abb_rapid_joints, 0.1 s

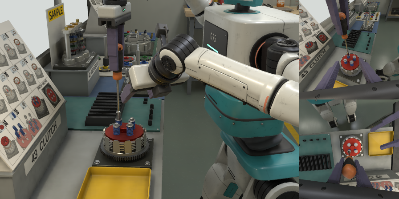R joints 140 4 -120 80 -36 82 82, 429 2 271, 1 0 -100, 42 91 0, 33. L joints 85 80 -72 130 -59 53 -29, 384 131 223, 22 -77 -60, -96 -28 0, 65. Torso joints 356. Base. Camera 484 970 549, -14 -92 -37, -99 15 0
T_ROB_R: MoveAbsJ [140.3,3.8,-120.3,79.8,-36.2,81.7,82.4], vmax, fine, tool0;
T_ROB_R: g_MoveTo 33.3;
T_ROB_L: MoveAbsJ [85.3,79.7,-72.5,129.6,-58.8,52.5,-29.4], vmax, fine, tool0;
T_ROB_L: g_MoveTo 64.6;
Set_torso [356.4];
Set_base [0.0,0.0,0.0];

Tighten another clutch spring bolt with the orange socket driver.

T_ROB_R: MoveAbsJ [143.4,1.2,-125.6,79.0,-30.1,80.1,107.4], vmax, fine, tool0;
T_ROB_R: g_MoveTo 0.2;
T_ROB_L: MoveAbsJ [85.4,79.8,-72.4,129.6,-58.7,52.5,-29.4], vmax, fine, tool0;
